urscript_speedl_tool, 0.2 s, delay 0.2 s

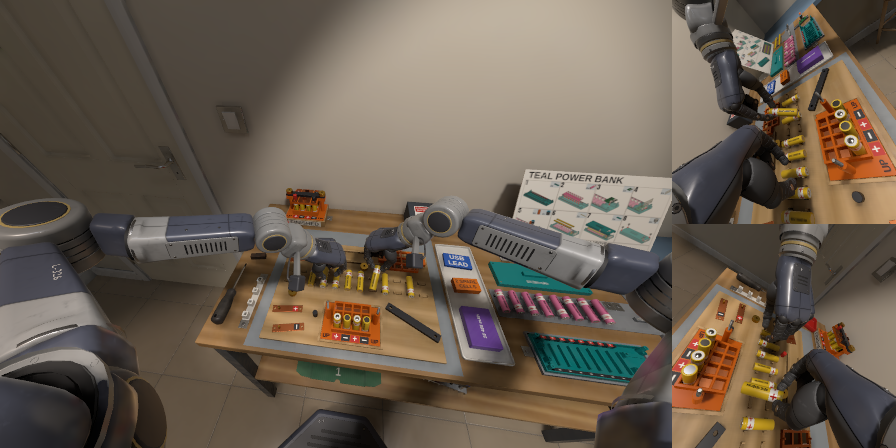R 111 498 356, 4 100 -1, -89 4 46, 4, tips 15 32 124, 17 59 125, 7 45 63, -10 43 56, -22 42 51. L -17 512 338, -4 99 11, -96 -1 -27, 10, tips 15 -29 124, 16 -65 125, 6 -44 74, -10 -40 66, -22 -39 59. Base. Camera 1460, 0 69 72, 100 0 0

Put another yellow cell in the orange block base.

speedl(in_tool([0.057, -0.011, -0.060, 0.17, -0.60, 0.48]), a=5) # right
rq_move(255) # right
set_thumb([0.006, 0.001, 0.004]) # right
set_index([0.000, 0.000, 0.000]) # right
set_middle([0.000, 0.000, 0.000]) # right
set_ring([0.000, 0.000, 0.000]) # right
set_little([0.000, 0.000, 0.000]) # right
speedl(in_tool([-0.114, 0.011, 0.031, -0.07, 0.76, 0.55]), a=5) # left
rq_move(229) # left
set_thumb([0.000, 0.000, 0.000]) # left
set_index([0.000, 0.000, 0.000]) # left
set_middle([0.000, 0.000, 0.000]) # left
set_ring([0.000, 0.000, 0.000]) # left
set_little([0.000, 0.000, 0.000]) # left
set_base([0.000, 0.000, 0.00])
